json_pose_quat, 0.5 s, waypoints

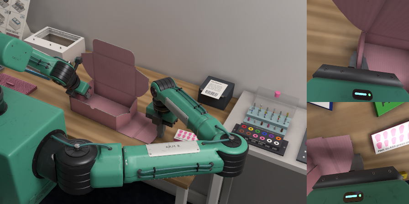R 532 -264 12, -1 0 -100, -6 -100 0, 0. L 577 110 23, 55 -3 -83, -6 -100 0, 9. Base. Camera -449 -711 993, 71 35 -61, 47 -88 4
{"right": {"position": [0.532, -0.264, 0.012], "rotation": [0.001, 1.000, -0.030, -0.004], "gripper": 0.000}, "left": {"position": [0.577, 0.110, 0.023], "rotation": [0.007, 0.957, -0.027, 0.290], "gripper": 0.009}, "base": [0.000, 0.000, 0.000]}

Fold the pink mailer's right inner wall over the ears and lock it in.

{"right": {"position": [0.533, -0.260, 0.033], "rotation": [-0.127, 0.991, -0.030, -0.001]}, "left": {"position": [0.578, 0.109, 0.016], "rotation": [0.006, 0.954, -0.024, 0.299], "gripper": 0.008}}
